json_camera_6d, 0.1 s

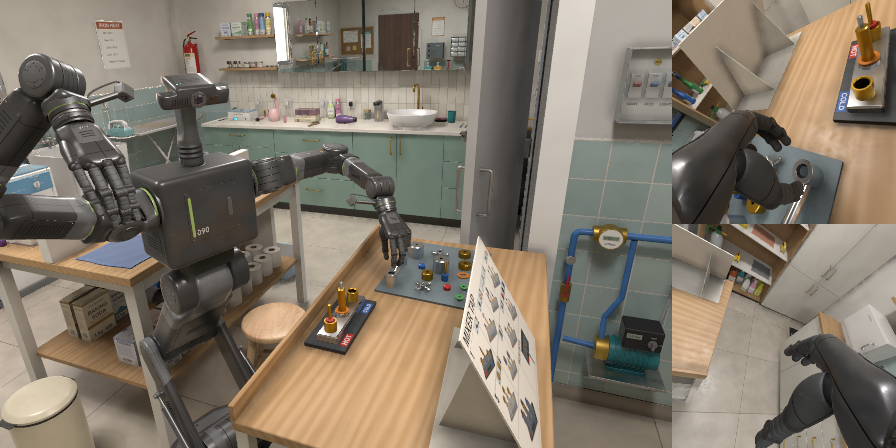R -357 -27 743, 4 93 37, 72 23 -65, 96, tips 15 -12 123, 21 106 124, 4 106 125, -13 107 122, -28 104 102. L 163 105 1351, 5 96 28, -33 -25 91, 48, tips 15 -15 125, 24 -78 126, 6 -78 125, -10 -40 66, -21 -39 59. Base. Camera 703, -4 -93 -37
{"right": {"position": [-0.357, -0.027, 0.743], "rotation": [0.691, -0.295, 0.660, 0.722, 0.232, -0.652], "gripper": 0.096, "thumb": [0.015, -0.012, 0.123], "index": [0.021, 0.106, 0.124], "middle": [0.004, 0.106, 0.125], "ring": [-0.013, 0.107, 0.122], "little": [-0.028, 0.104, 0.102]}, "left": {"position": [0.163, 0.105, 1.351], "rotation": [-0.943, 0.134, -0.305, -0.330, -0.253, 0.909], "gripper": 0.048, "thumb": [0.015, -0.015, 0.125], "index": [0.024, -0.078, 0.126], "middle": [0.006, -0.078, 0.125], "ring": [-0.010, -0.040, 0.066], "little": [-0.021, -0.039, 0.059]}, "base": [0.000, 0.000, 0.000]}

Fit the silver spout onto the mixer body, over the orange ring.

{"right": {"position": [-0.357, -0.027, 0.743], "rotation": [0.691, -0.295, 0.660, 0.722, 0.232, -0.652], "gripper": 0.096, "thumb": [0.015, -0.012, 0.123], "index": [0.021, 0.106, 0.124], "middle": [0.004, 0.106, 0.125], "ring": [-0.013, 0.107, 0.122], "little": [-0.028, 0.104, 0.102]}, "left": {"position": [0.163, 0.111, 1.353], "rotation": [-0.943, 0.134, -0.305, -0.331, -0.253, 0.909], "gripper": 0.048, "thumb": [0.015, -0.016, 0.125], "index": [0.023, -0.078, 0.126], "middle": [0.006, -0.078, 0.125], "ring": [-0.010, -0.040, 0.066], "little": [-0.021, -0.039, 0.058]}, "base": [0.000, 0.000, 0.000]}
